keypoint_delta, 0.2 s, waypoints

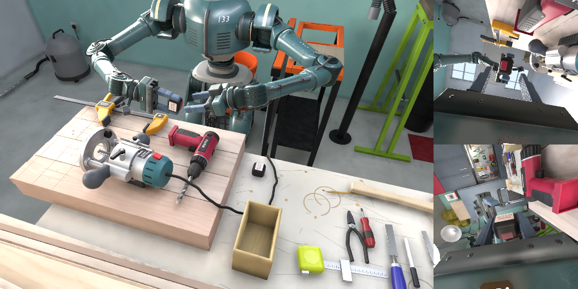R -137 565 758, 94 18 -30, -17 98 5, 48. L -80 549 747, -90 33 28, -29 1 -96, 60. Camera 803, 0 70 71, 100 1 0

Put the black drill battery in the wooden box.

R500500500498509501502489500 L493502503501500504499500496
